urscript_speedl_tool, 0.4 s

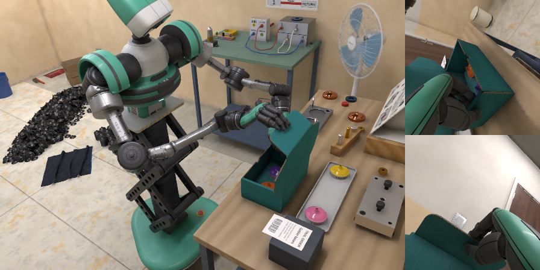R 209 540 822, 78 30 -56, 24 -96 -17, 0, tips 15 37 124, 20 51 126, 4 52 124, -13 51 123, -27 55 109. L 240 725 935, 37 89 -27, 60 0 80, 5, tips 15 -37 124, 21 -56 126, 4 -56 125, -13 -56 122, -27 -52 109. Base. Camera 1651, -5 56 83, 100 9 0

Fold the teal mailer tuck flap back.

speedl(in_tool([0.001, -0.105, 0.003, -0.49, 0.00, -0.01]), a=5) # right
rq_move(255) # right
set_thumb([0.000, 0.000, 0.000]) # right
set_index([0.000, 0.000, 0.000]) # right
set_middle([0.000, 0.000, 0.000]) # right
set_ring([0.000, 0.000, 0.000]) # right
set_little([0.000, 0.000, 0.000]) # right
speedl(in_tool([0.000, 0.000, 0.000, 0.00, 0.00, 0.00]), a=5) # left
rq_move(255) # left
set_thumb([0.000, 0.000, 0.000]) # left
set_index([0.000, 0.000, 0.000]) # left
set_middle([0.000, 0.000, 0.000]) # left
set_ring([0.000, 0.000, 0.000]) # left
set_little([0.000, 0.000, 0.000]) # left
set_base([0.000, 0.000, 0.000])
